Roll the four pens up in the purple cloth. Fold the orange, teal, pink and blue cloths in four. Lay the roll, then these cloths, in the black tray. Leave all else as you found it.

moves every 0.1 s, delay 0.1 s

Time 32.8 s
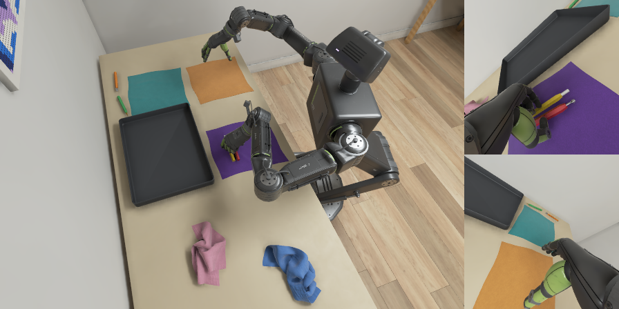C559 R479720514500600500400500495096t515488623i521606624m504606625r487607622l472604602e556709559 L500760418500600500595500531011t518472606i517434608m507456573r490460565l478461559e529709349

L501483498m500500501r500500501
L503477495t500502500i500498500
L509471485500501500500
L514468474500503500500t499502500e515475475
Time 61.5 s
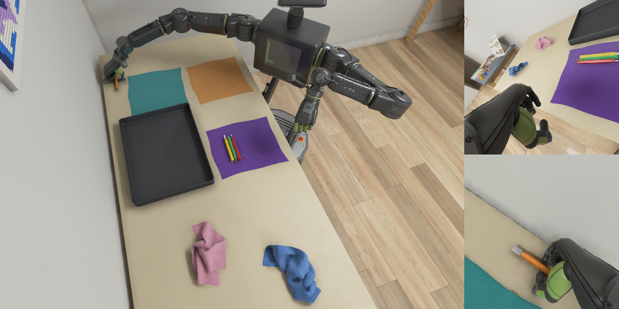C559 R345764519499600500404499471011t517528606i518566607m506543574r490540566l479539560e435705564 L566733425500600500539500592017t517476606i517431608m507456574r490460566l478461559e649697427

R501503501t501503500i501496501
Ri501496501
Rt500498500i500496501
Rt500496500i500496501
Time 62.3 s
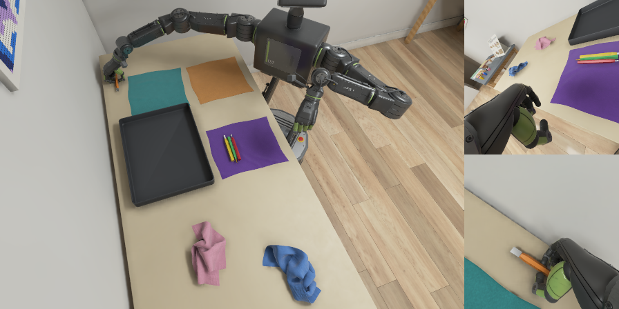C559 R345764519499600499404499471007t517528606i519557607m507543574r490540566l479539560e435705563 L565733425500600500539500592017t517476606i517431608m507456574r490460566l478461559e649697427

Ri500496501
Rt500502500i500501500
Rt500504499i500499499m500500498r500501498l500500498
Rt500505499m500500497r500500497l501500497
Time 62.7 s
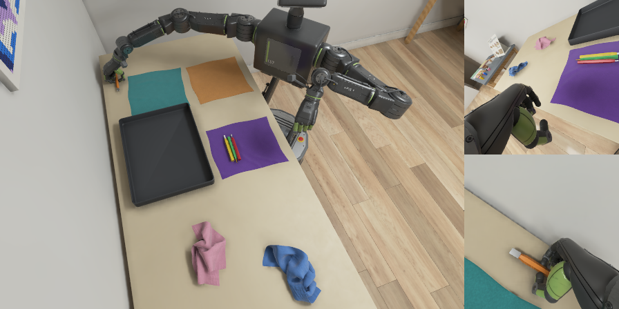C559 R345764519500600499404499471006t517528606i519555607m507543574r490540566l479539560e435705563 L566733425500600500539500592017t517476606i517431608m507456574r490460566l478461559e649697427

Ri500497499m500500497
Rm500500497r500500497l501500497
Rm500500497r500500497
Rt500501499m500500497l500500498
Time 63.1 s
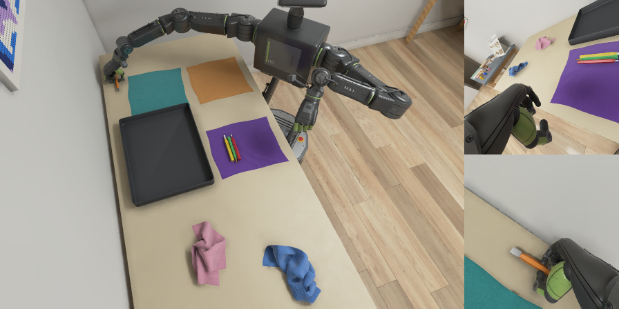C559 R346764519500600500404500471004t518531606i519556607m507544570r490540562l479539556e435705564 L566733425500600500539500592017t517476606i517431608m507456574r490460566l478461559e649697427

Rm500500497r500500497l500500498
hold
Rm500500497r500501498l500501498
hold
R501502501
R501500501m500501499r500501499l500501499
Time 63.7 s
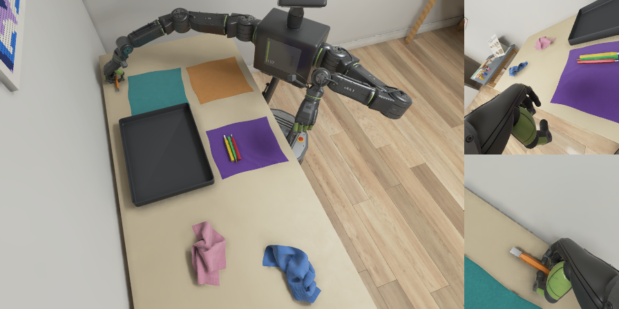C559 R345764519500600500404500471004t518531606i519556606m507544565r490541558l479540553e435705564 L566733425500600500539500592017t517476606i517431608m507456574r490460566l478461559e649697427

R501497501
R501494501
R501490500
R501488500i501496498r500501499
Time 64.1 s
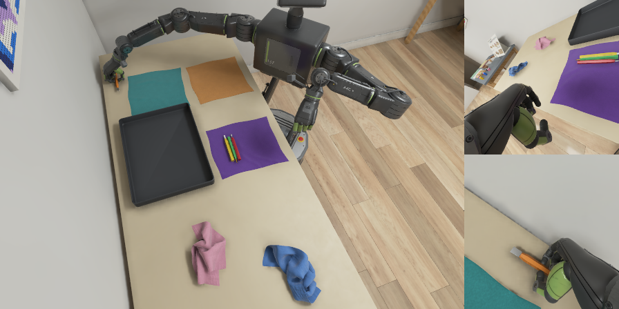C559 R345763519500600500404500471005t518531606i519556607m507545564r490541558l478541552e435704564 L565733425500600500539500592017t517476606i517431608m507456574r490460566l478461559e649697427

R501489500
R501489500
R506485498
R514479496
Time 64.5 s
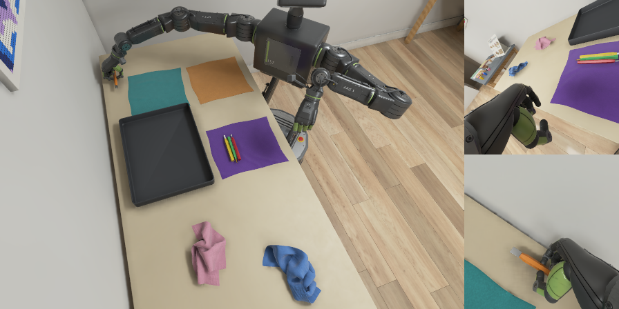C559 R346758519500600500404500471005t518531606i519556607m507545564r490542557l478541552e435703566 L565733425500600500539500592017t517476606i517431608m507456574r490460566l478461559e649697427

R522475493
R528475491
R532477489
R533480488
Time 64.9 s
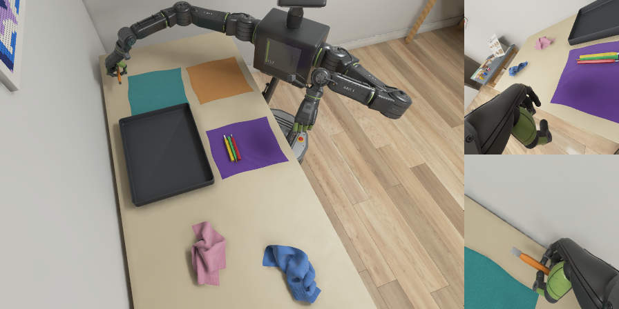C559 R355749516500600500404500471005t518531606i519556607m507545564r490542557l478541552e437701573 L565733425500600500539500592017t517476606i517431608m507456574r490460566l478461559e649697427

R535485486
R538490484
R541495481
R543497478
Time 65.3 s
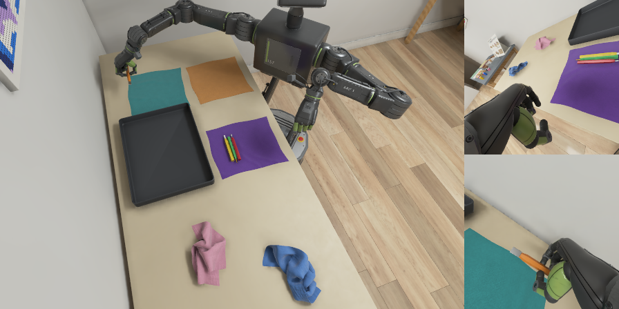C559 R371744509500600500404500471005t518531606i519556607m507545564r490542557l478541552e439702579 L565733425500600500539500592017t517476606i517431608m507456574r490460566l478461559e649697427

R544499477
R545499475
R544499473e498495491
R543499473e497493488
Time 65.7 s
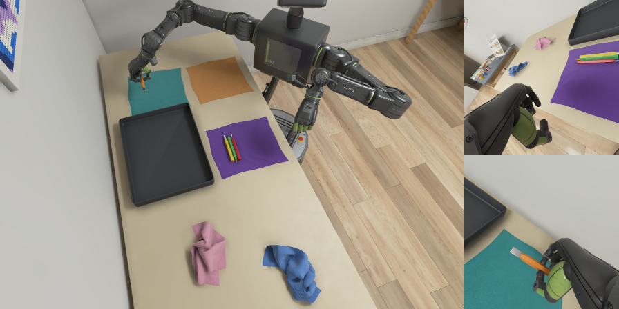C559 R390744499500600500404500471005t518531606i519556607m507545564r490542557l478541552e440702580 L565733425500600500539500592017t517476606i517431608m507456574r490460566l478461559e649697427

R542498472e495491484
R543499472
R542499472
R542499472
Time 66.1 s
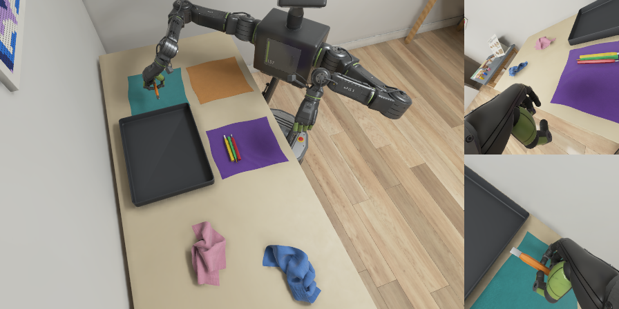C559 R408744486500600500404500471005t518531606i519556607m507545564r490542557l478541552e437699573 L565733425500600500539500592017t517476606i517431608m507456574r490460566l478461559e649697427

R541499472
R541499471e496487467
R542499471e498486462
R541498471e500487460
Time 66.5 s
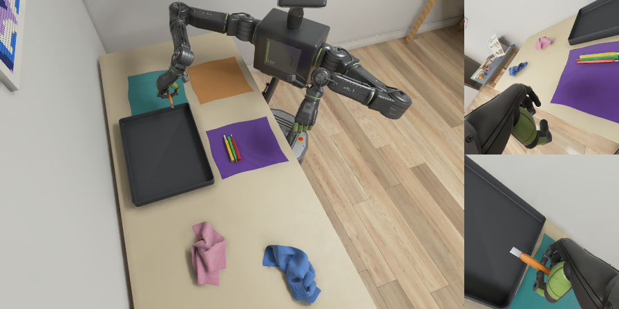C559 R426744474500600500404500471005t518531606i519556607m507545564r490542557l478541552e435695560 L565733425500600500539500592017t517476606i517431608m507456574r490460566l478461559e649697427

R541499471e502490458
R540499471e505490456
R541499470e508491454
R541499470e511492454
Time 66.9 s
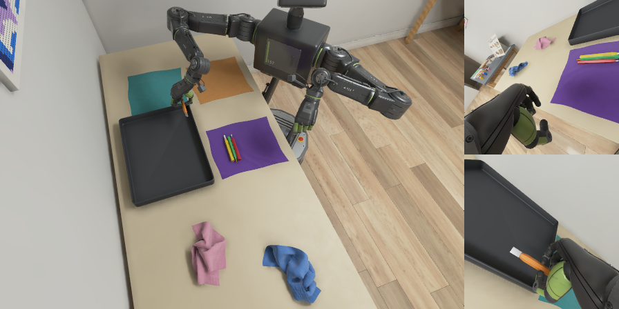C559 R446744459500600500404500471005t518531606i519556607m507545564r490542557l478541552e436689536 L565733425500600500539500592017t517476606i517431608m507456574r490460566l478461559e649697427

R540499471e514493455
R540499471
R541499471
R540499472
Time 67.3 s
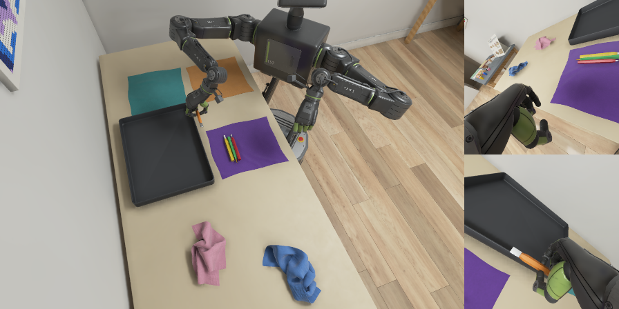C559 R461744447500600500404500471005t518531606i519556607m507545564r490542557l478541552e441687521 L566733425500600500539500592017t517476606i517431608m507456574r490460566l478461559e649697427

R540499472e526497459
R540499472e529497460
R537499474e529498465
R534502477
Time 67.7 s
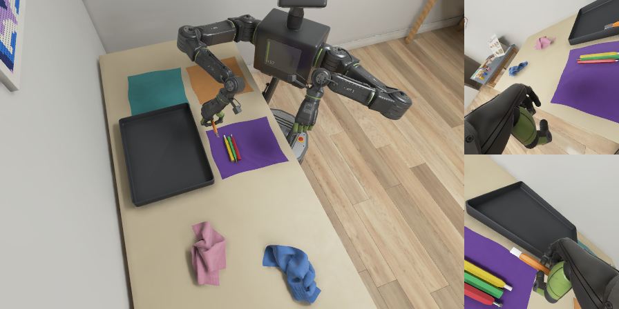C559 R481744433500600500404500471005t518531606i519556607m507545564r490542557l478541552e455685499 L566733425500600500539500592017t517476606i517431608m507456574r490460566l478461559e649697427

R529506481
R525510483
R523514484
R522517485
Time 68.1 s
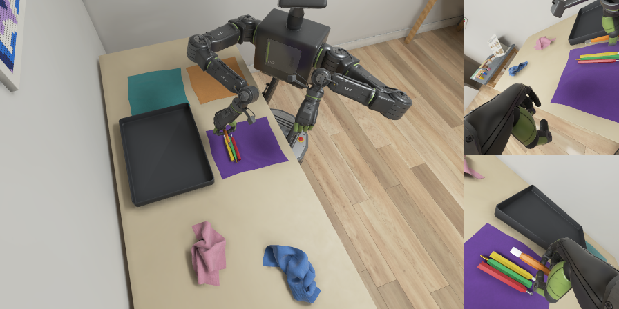C559 R491747425500600500404500471005t518531606i519556607m507545564r490542557l478541552e463688491 L566733425500600500539500592017t517476606i517431608m507456574r490460566l478461559e649698427

R519516488
R515512491
R509507495
hold
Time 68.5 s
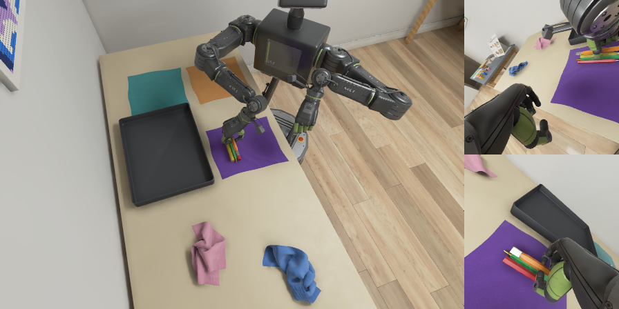C559 R499754419500600500404500471005t518531606i519556607m507545564r490542557l478541552e472693483 L566733425500600500539500592017t517476606i517431608m507456574r490460566l478461559e648697427

R500500501
hold
R500499501
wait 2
R499499502
hold
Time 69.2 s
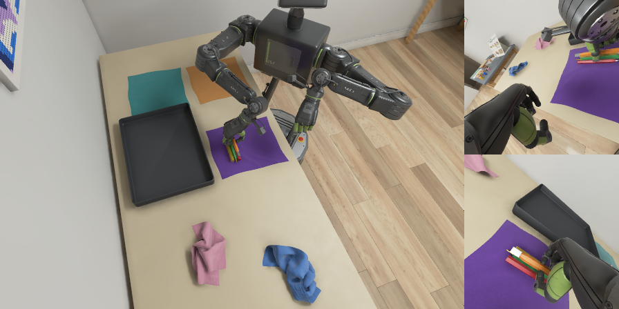C559 R500754419500600500404500471005t518531606i519556607m507545564r490542557l478541552e472693483 L566733425500600500539500592017t517476606i517431608m507456574r490460566l478461559e649697427

hold
hold
R499500501500501500500
R499503501
R499506501
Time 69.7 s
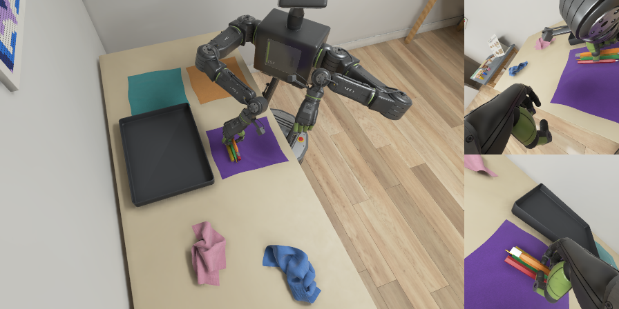C559 R499755419500600500404500472005t518531606i519556607m507545564r490542557l478541552e472694483 L566733425500600500539500592017t517476606i517431608m507456574r490460566l478461559e649697427

R499508500500501500500e503501498
R499508500
R499508501500501500500
R499507501
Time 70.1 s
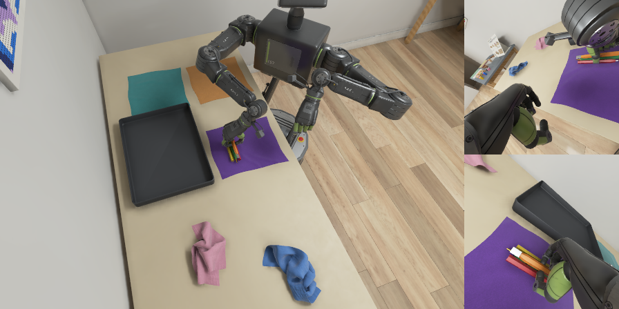C559 R499759419500600500404500473005t518531606i519556607m507545564r490542557l478541552e472695482 L566733425500600500539500592017t517476606i517431608m507456574r490460566l478461559e649697427

R499504501
R499502501
hold
hold
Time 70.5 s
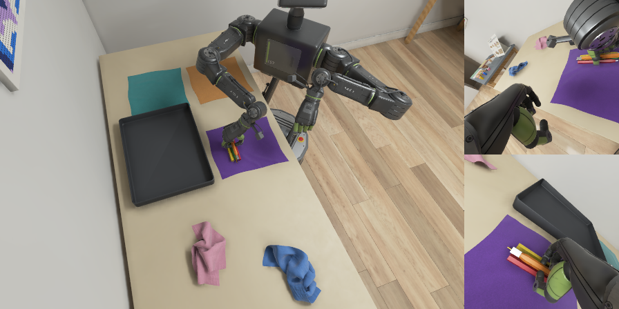C559 R499761419500600500404500473005t518531606i519556607m507545564r490542557l478541552e472696482 L566733425500600500539500592017t517476606i517431608m507456574r490460566l478461559e649697427

hold
Rt500501500i500497499
Rt500501500i500499500
Rt500499500i500501500
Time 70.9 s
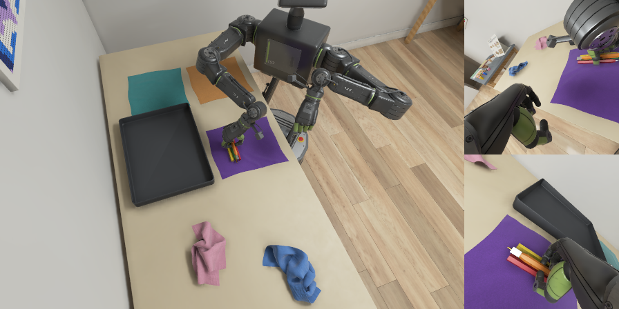C559 R499761419500600500404500473005t518531606i519556607m507545564r490542557l478541552e472696482 L566733425500600500539500592017t517476606i517431608m507456574r490460566l478461559e649697427

Rt500496500i500503500
Rt500495500i500504500
hold
Rt500497500i500503500
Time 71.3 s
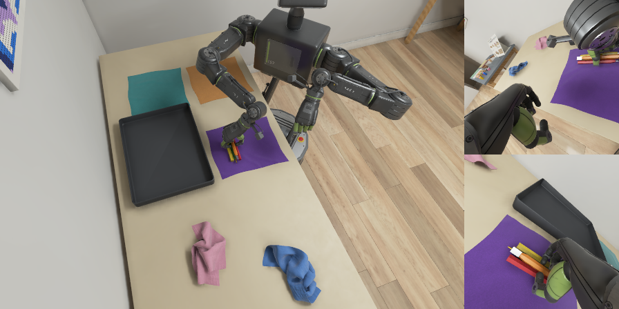C559 R499761419500600500404500473010t517527606i519560607m507545564r490542557l478541552e472696482 L566733425500600500539500592017t517476606i517431608m507456574r490460566l478461559e649697427

hold
Rt499499500
hold
hold
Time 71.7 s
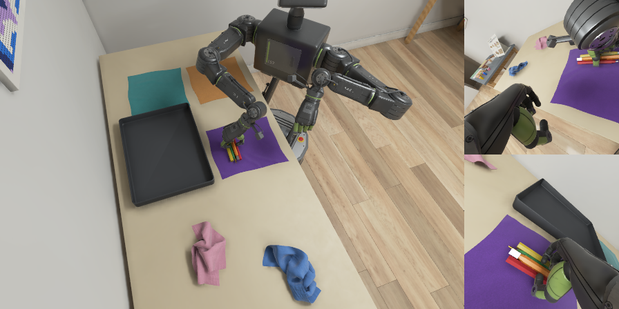C559 R499761419500600500404500473013t517525606i519561607m507545564r490542557l478541552e472696482 L566733425500600500539500592017t517476606i517431608m507456574r490460566l478461559e649697427

Ri499501500
hold
hold
R500494501t501500500
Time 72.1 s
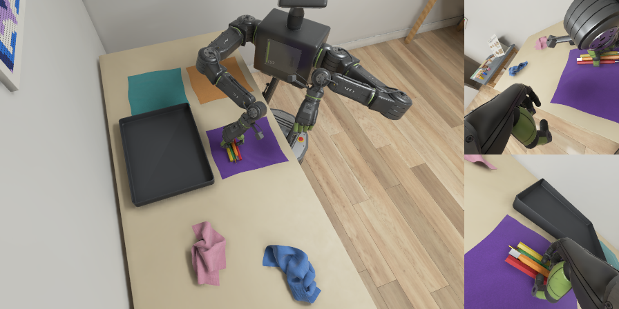C559 R499761419500600500404500473013t517525606i518562607m507545564r490542557l478541552e472696482 L566733425500600500539500592017t517476606i517431608m507456574r490460566l478461559e649697427

R499489501i500505501m500499502r500499502l500500502
R499484502t501502500i500504501m500499505
R498479504i499504500m500499507r500499506l501498505
R495473512500498500500t500501500m500500506r500499505l501499504
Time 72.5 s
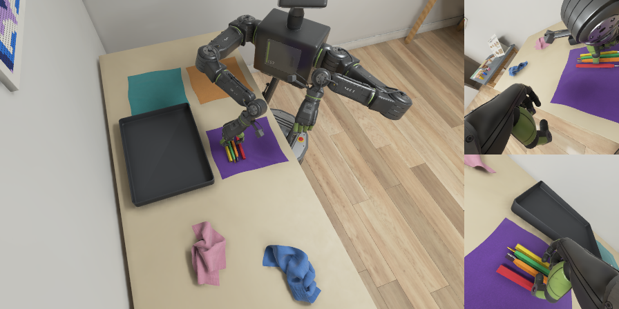C559 R499756419500600500404500473014t518526606i518566608m507544568r490541559l478541554e472694483 L566733425500600500539500592017t517476606i517431608m507456574r490460566l478461559e648697427

R490471522500495500500t499499500i499502500m499500505r500499503l500500503
R485473532500492500500r500500502l500500502
R482478538500490500500t500498500i500502500r500500502l500500502e468482532
R481481540500490500500i500501500m500500501e468483536
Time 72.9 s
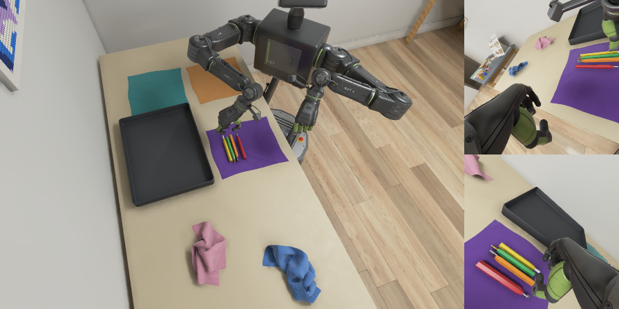C559 R493744432500600500407500463016t517525606i517568608m506543574r490540564l478539558e460686494 L566733425500600500539500592017t517476606i517431608m507456574r490460566l478461559e649698427

R482483539500490500500i500501500r500500502
R485487532500491500500
R489492524500494500500
R494496513501497500500
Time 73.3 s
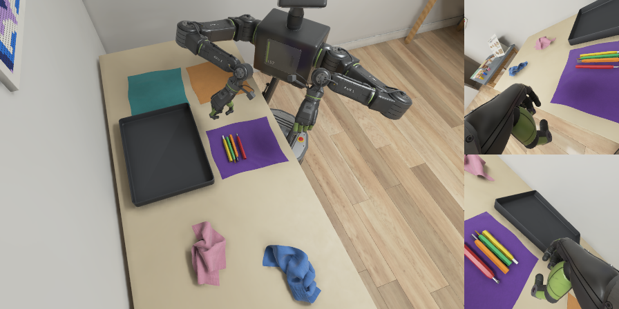C559 R487739445500600499412499452017t517524606i517569607m506543574r490540566l478540559e451682506 L566733425500600500539500592017t517476606i517431608m507456574r490460566l478461559e649698427

hold
hold
hold
hold
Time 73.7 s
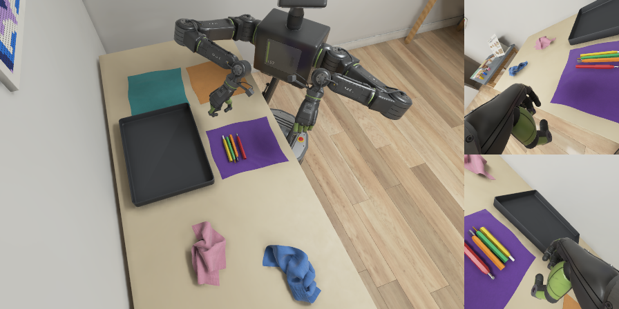C559 R486738446500600500413500450017t517524606i517569607m506543574r490540566l478540559e449682509 L566733425500600500539500592017t517476606i517431608m507456574r490460566l478461559e649698427

B500502498
B498508492
B496517483
B493526474
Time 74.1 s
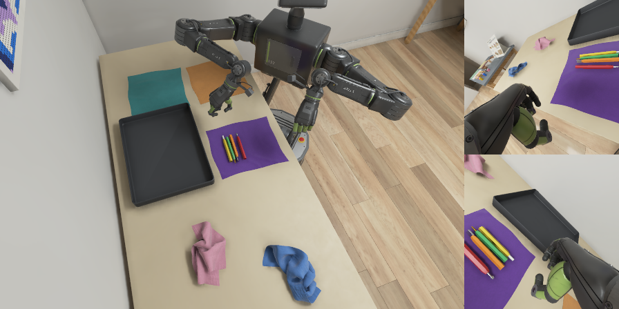C559 R486738448500600500412500453017t517524606i517569607m506543574r490540566l478540559e452682511 L565733424500600500541500591017t517476606i517431608m507456574r490460566l478461559e649698424

B492535466
R503498500 B490542459
B489549453
B489554447
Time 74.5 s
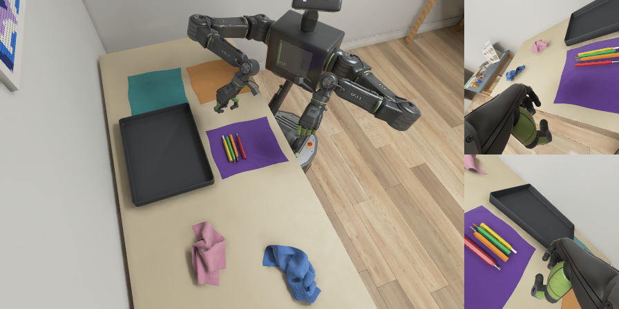C559 R493738451500600500408500462017t517524606i517569607m506543574r490540566l478540559e462682516 L570733420500600500550500586017t517476606i517431608m507456574r490460566l478461559e652698414

B488559442
B487562439
B487564437
B487565435
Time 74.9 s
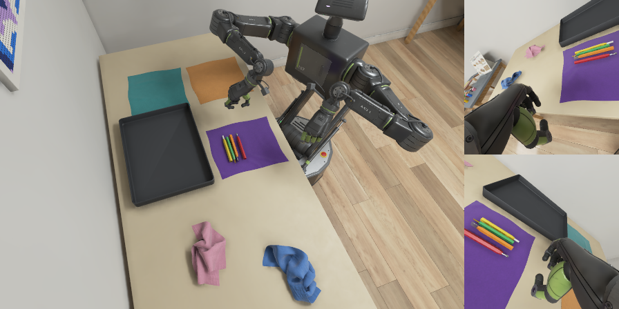C559 R507738457500600500402500481017t517524606i517569607m506543574r490540566l478540559e492682527 L576733410500600500567500574017t517476606i517431608m507456574r490460566l478461559e655698385

B487565436
B488564438
B488561440
B488556444
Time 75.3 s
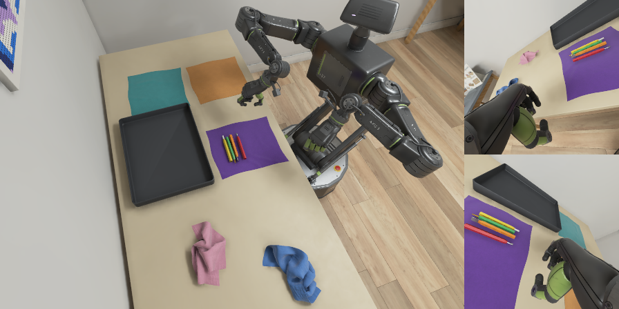C559 R521738458500600500400500500017t517524606i517569607m506543574r490540566l478540559e519682531 L579733400500600500580500560017t517476606i517431608m507456574r490460566l478461559e652698361

B489551449
B490545456
B492538463
B493530470
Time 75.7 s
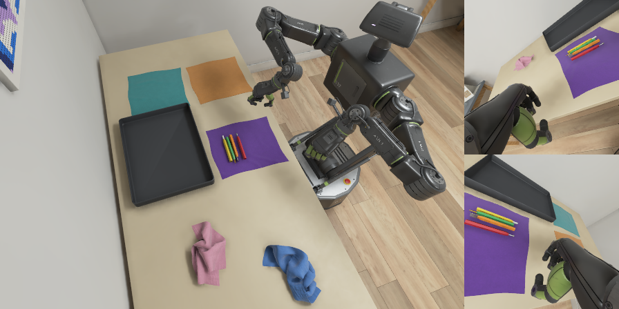C559 R530738459500600501401500513017t517524606i517569607m506543574r490540566l478540559e535682531 L580733393500600500587500550017t517476606i517431608m507456574r490460566l478461559e648697347

B495521479
B497512487
hold
hold
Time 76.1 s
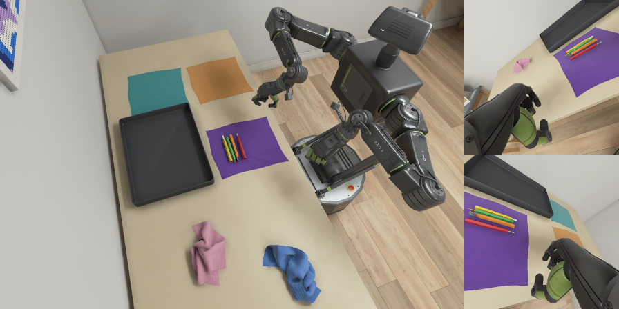C559 R533738458500600501402500518017t517524606i517569607m506543574r490540566l478540559e545682530 L580733390500600500589500545017t517476606i517431608m507456574r490460566l478461559e644697339

hold
hold
hold
Li500500501
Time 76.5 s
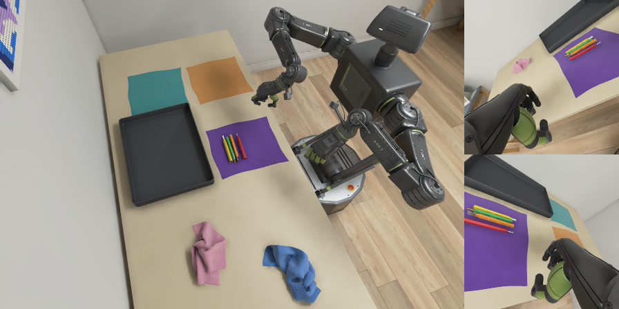C559 R533738459500600500402500518017t517524606i517569607m506543574r490540566l478540559e545682530 L580733391500600500589500545017t517476606i517431608m507456574r490460566l478461559e645698339

Lt501503506i499495507m499500506r500500502
R500499502 Lt501514515i500482515m498492527r499500518l501502509
Lt500527517i501470515m498465546r497483545l500496531
Lt498531510i505471508m498442542r496454553l496469547
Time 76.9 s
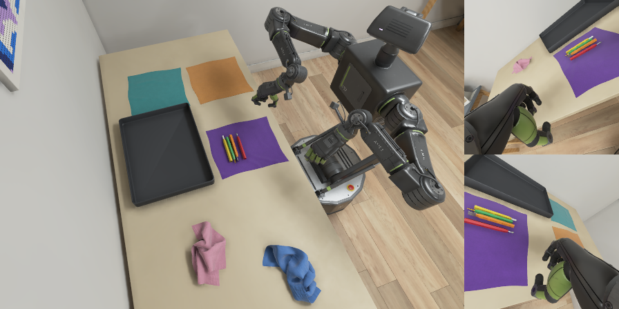C559 R533738459500600501402500518017t517524606i517569607m506543574r490540566l478540559e545682530 L580733390500600500589500545032t518484617i516418620m506454592r490461577l479463564e645698339

Lt498523503m499446523r498440536l491439535
Lt498511499i503494499m500472504r500454512l491443514
Lt499504499m500488499r501478500l499465496
Lm500495500r500488498l501486494
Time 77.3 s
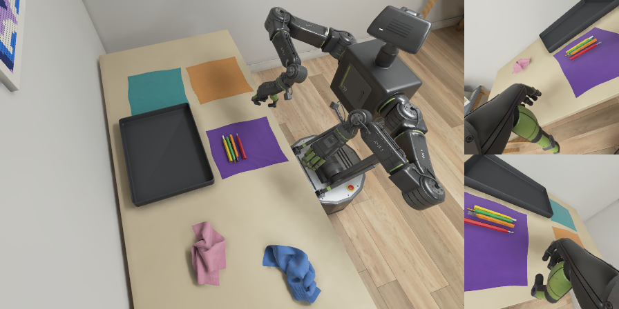C559 R533738459500600501402500518017t517524606i517569607m506543574r490540566l478540559e545682530 L580733390500600500589500545096t515512623i521395624m504397625r488401623l470402606e645698339

hold
Rt500499503i500502504m500500502
Rt501492511i499511513m500501515r500498507l501499503 Ll500498499
Rt502479517i501525517m498519538r499505532l502496517 Lr500499500
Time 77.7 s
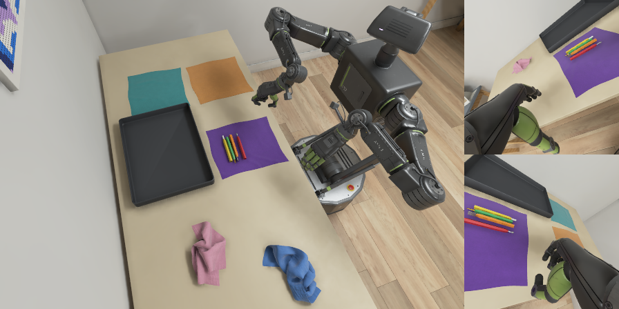C559 R533738459500600501402500518018t517524608i517571610m506543576r490540566l479540559e545682530 L580733390500600500589500545096t515512623i521395624m504393625r487394622l472396603e645698339

Rt499470514i502531511m498549546r497534553l498514542
Rt499472506i504521504m498558534r498560547l493547545
Rt498484500i504508500m500545513r501556524l490564526
Rt498494499i503504499m500522501r498532503l495551502
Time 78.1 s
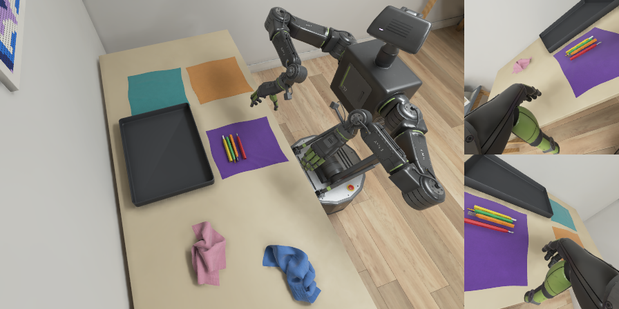C559 R533738459500600501402500518091t517492624i519603625m504593626r489581623l475565608e545682530 L580733390500600500589500545096t515512623i521395624m504393625r487393622l472396602e645698339

Rt498497499r499515498l500520495
Rr499509498l501509495
Ri500501500r499506499
hold
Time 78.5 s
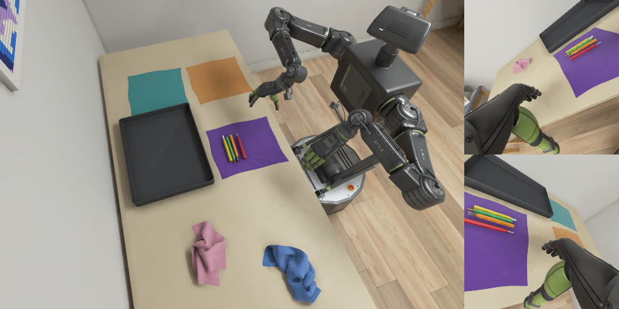C559 R533738459500600501402500518096t515488623i521606624m504606625r488606621l472602604e545682530 L580733390500600500589500545096t515512623i521395624m504393625r487393622l472396602e645698339

hold
hold
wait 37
R494499499500497500500t500506502i500493501m500494500r500494500l500496502 L490499501500501500500t500495502i500505502m500505500r500505500l500503502
R487499496500493500500t500509502i500491501 L479499501500503500500t500492502i500508501
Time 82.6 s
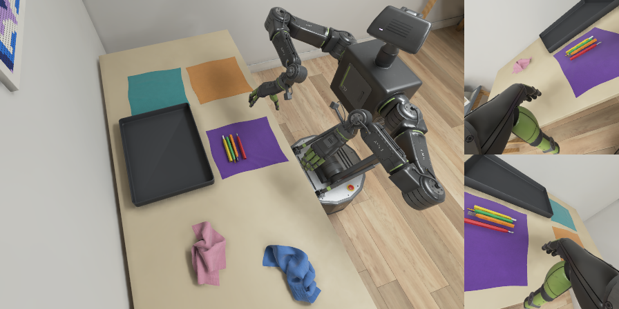C559 R533738459500600501402500518096t515488623i521606624m504606625r487607621l472603603e545682530 L580733390500600500589500545096t515512623i521395624m504393625r487393622l472396602e644698339

R478500493500490500500m500494500r500495500l500496502 L466500500500505500500m500505500r500505500l500503502
R472501491499487500500t500506500i500494500m500494500r500495500l500497502 L457500499500506500500t500494500i500504500m500505500r500505500l500504502
R470501490499485500500t500504500m500494500r500494500 L452501499499506500500t500496500i500503500m500505500r500505500
R470501490499485500500t500504500i500494500m500494500l500497501 L452501500499506501500t500497500i500505500m500505500r500505500l501507503
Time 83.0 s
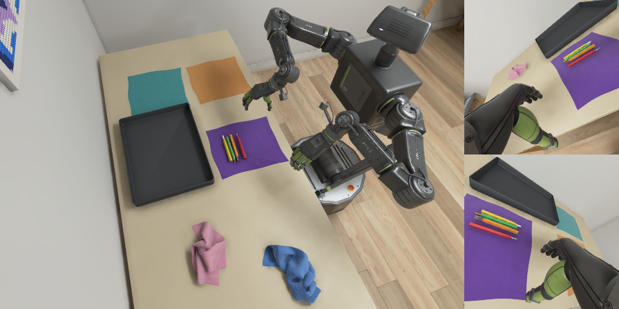C559 R522739455500600501400500501084t515497624i521595625m504598625r487599621l473596607e545685533 L564734390501600500592499538086t515503625i521403625m504400625r487400622l472401605e633699341

R470501490499486501500t500505500m500495500r500494500e499505503 L453502500500506501500t500496500m500505500r500505500l500501501e473500510
R471502490499486501500m500499500r500492500l500495502e499505501 L453503499500506501500t500496500i500504500m500505500r500505500l501505502
R471502490499486501500t500508500i500496500m500498500e498508499 L453504498500506501500t500496500i500504500m500505500r500505500l500505502
R470504490499486500500t500505500i500494500m500495500r500494500l500494501e498508497 L453506499500506501500t500496500i500505500m500505500r500505500l500508503
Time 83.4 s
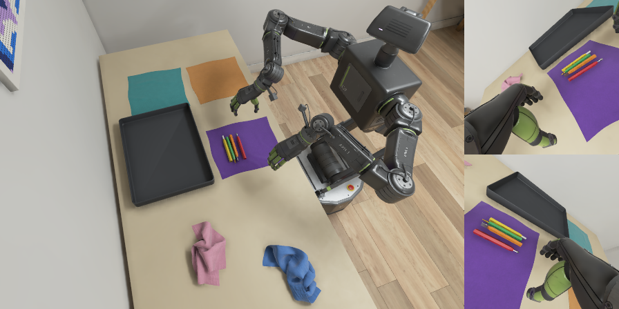C559 R511739451500600500402500482074t515502624i521591625m504593625r488592621l473593608e544687533 L545735390501600500595499530077t515499625i521408625m504406625r487406622l472404607e624699345

R470505490500486500500t500505500r500496500 L453507499500506501500t500496500i500504500m500505500r500505500l500506502
R470505490500486501500t500504500i500494500m500490500r500495500l500495500 L454508499500506501500t500491500i500504500m500510500r500505500l500507501
R471506489499487501500t500504500i500495500m500495500r500495500l500497500 L454509499500506501500t500496500i500505500m500505500r500505500
R471508489499488500500t500504500i500495500m500495500r500495500l500494500 L454511499499506501500t500492500i500510500m500505500r500510500l500503499
